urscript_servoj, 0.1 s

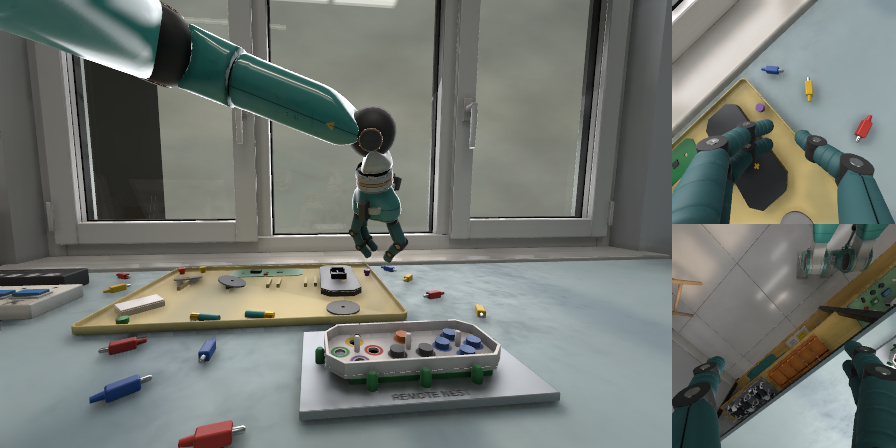R joints 137 102 -72 133 123 -100 -25, 347 -270 237, 0 0 -100, 0 100 0, 126, tips 0 -75 146, 12 74 147, -12 74 147. L joints 128 75 -104 104 -112 63 -32, 642 276 76, 49 17 -86, -8 -97 -23, 23, tips 0 21 146, 12 -19 147, -12 -19 147. Torso joints 317. Base. Head 34 6. Camera 163 52 182, 82 56 -10, 56 -83 0
servoj([2.3911, 1.7820, -1.2614, 2.3295, 2.1389, -1.7374, -0.4374]) # right
rq_move(0) # right
set_thumb([0.000, -0.075, 0.146]) # right
set_index([0.012, 0.074, 0.147]) # right
set_middle([-0.012, 0.074, 0.147]) # right
servoj([2.2304, 1.3022, -1.8088, 1.8186, -1.9594, 1.1063, -0.5523]) # left
rq_move(209) # left
set_thumb([0.000, 0.021, 0.146]) # left
set_index([0.012, -0.019, 0.147]) # left
set_middle([-0.012, -0.019, 0.147]) # left
set_torso([0.317])
set_base([0.000, 0.000, 0.0000])
set_head([0.5984, 0.0994])

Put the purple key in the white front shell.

servoj([2.3905, 1.7817, -1.2620, 2.3294, 2.1380, -1.7376, -0.4375]) # right
servoj([2.2125, 1.3881, -1.8338, 1.7716, -1.8802, 0.8843, -0.9837]) # left
rq_move(210) # left
set_base([0.000, 0.000, 0.0001])
